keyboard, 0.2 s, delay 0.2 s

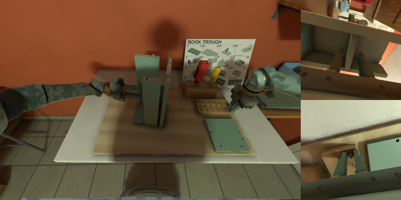R 428 488 352, -1 100 0, -1 0 -100, 17. L -51 377 363, 99 -1 -15, -1 -100 -1, 35. Base. Head 0 50. Camera 556, 0 77 64, 100 0 0

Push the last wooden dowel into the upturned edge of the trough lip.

R> f1 x17
